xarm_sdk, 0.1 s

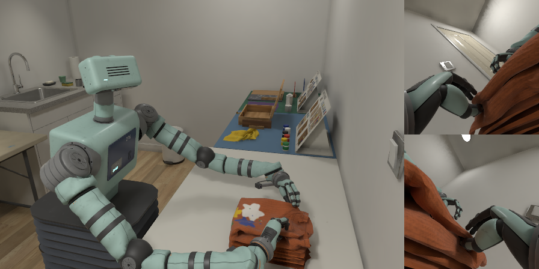R 670 -85 99, 38 72 -58, 27 51 82, 18, tips 13 23 105, 18 53 105, 4 53 105. L 701 57 102, 36 -73 -58, -26 52 -82, 20, tips 13 -22 104, 17 -56 105, 3 -53 105. Base. Camera 662 -855 690, -26 90 -35, 96 27 -3
right.set_servo_cartesian([670.0, -85.2, 99.4, 125.1, 0.0, 152.4])
right.set_gripper_position(187)
right.move_thumb(13.2, 23.0, 104.7)
right.move_index(17.9, 53.2, 105.4)
right.move_middle(3.7, 53.4, 105.2)
left.set_servo_cartesian([701.5, 57.0, 102.5, -125.2, -0.1, -153.8])
left.set_gripper_position(206)
left.move_thumb(12.8, -22.2, 104.4)
left.move_index(17.3, -55.5, 104.9)
left.move_middle(3.4, -53.2, 105.2)
base.move(0.0, 0.0, 0.0)

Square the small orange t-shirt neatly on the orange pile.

right.set_servo_cartesian([669.8, -86.2, 99.5, 125.1, 0.0, 152.4])
right.set_gripper_position(92)
right.move_thumb(12.7, 28.0, 104.7)
right.move_index(17.9, 48.3, 105.4)
right.move_middle(3.7, 48.4, 105.2)
left.set_servo_cartesian([700.8, 58.5, 102.3, -125.2, -0.1, -153.8])
left.set_gripper_position(126)
left.move_thumb(12.8, -26.2, 104.5)
left.move_index(17.3, -51.5, 105.0)
left.move_middle(3.4, -48.3, 105.2)
base.move(0.1, -0.1, 0.0)
